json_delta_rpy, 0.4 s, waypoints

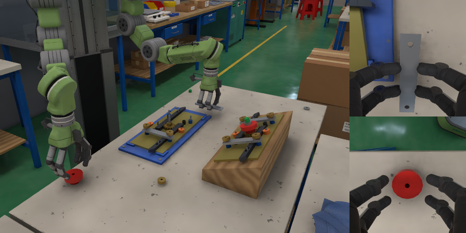R 530 -362 52, 0 0 -100, -35 94 0, 55, tips 18 -35 146, 18 35 146, -18 35 146, -18 -35 147. L 472 279 30, 0 1 -100, -35 94 1, 19, tips 19 19 129, 18 -16 129, -18 -17 130, -18 18 130. Base. Camera 1292 -614 598, -68 58 -45, 65 76 0

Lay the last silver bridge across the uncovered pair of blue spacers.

{"right": {"position": {"x": 0.0, "y": -0.1, "z": -0.5}, "rotation": {"roll": 0.1, "pitch": 0.2, "yaw": 0.1}, "grip": 0.44, "thumb": {"thumb_x": 0.0, "thumb_y": -0.2, "thumb_z": 0.0}, "index": {"index_x": 0.0, "index_y": 0.3, "index_z": 0.0}, "middle": {"middle_x": 0.0, "middle_y": 0.3, "middle_z": 0.0}, "ring": {"ring_x": 0.0, "ring_y": -0.3, "ring_z": 0.0}}, "left": {"position": {"x": -3.7, "y": -107.9, "z": 26.1}, "rotation": {"roll": -0.3, "pitch": 0.2, "yaw": 0.1}, "grip": 0.03, "thumb": {"thumb_x": -0.1, "thumb_y": -5.0, "thumb_z": -2.6}, "index": {"index_x": 0.0, "index_y": 8.7, "index_z": -4.7}, "middle": {"middle_x": 0.0, "middle_y": 10.5, "middle_z": -4.9}, "ring": {"ring_x": 0.0, "ring_y": -11.2, "ring_z": -5.1}}, "base": {"forward": -0.2, "left": 0.1, "turn_left": 0.0}}
